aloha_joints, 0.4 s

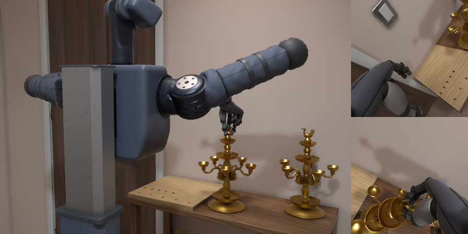R joints 127 50 -125 131 66 -73 98, 474 -202 306, 0 0 -100, 97 -24 0, 11, tips 15 32 124, 25 57 126, 7 60 125, -10 41 58, -22 41 52. L joints 96 71 -81 127 -98 67 -150, 460 219 343, 0 0 -100, -87 50 0, 77, tips 15 -1 124, 24 -92 125, 6 -92 125, -10 -40 66, -21 -39 60. Torso joints 726. Base. Camera -876 -654 529, 89 45 -12, 45 -89 0
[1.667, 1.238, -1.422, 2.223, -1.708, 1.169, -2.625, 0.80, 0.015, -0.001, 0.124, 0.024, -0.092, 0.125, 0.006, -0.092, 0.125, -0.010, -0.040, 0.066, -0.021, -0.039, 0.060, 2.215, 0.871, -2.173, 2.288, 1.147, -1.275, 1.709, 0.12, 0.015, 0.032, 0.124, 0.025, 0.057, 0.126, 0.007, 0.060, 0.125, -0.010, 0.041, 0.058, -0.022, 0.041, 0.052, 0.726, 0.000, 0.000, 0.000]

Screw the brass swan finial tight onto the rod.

[1.666, 1.238, -1.422, 2.225, -1.711, 1.168, -2.624, 0.80, 0.015, 0.000, 0.124, 0.024, -0.092, 0.125, 0.006, -0.092, 0.125, -0.010, -0.040, 0.065, -0.021, -0.039, 0.060, 2.189, 0.720, -2.148, 2.226, 1.262, -1.483, 2.089, 0.00, 0.019, 0.060, 0.112, 0.021, 0.041, 0.119, 0.006, 0.047, 0.118, -0.010, 0.042, 0.056, -0.022, 0.041, 0.052, 0.727, 0.000, 0.000, 0.000]
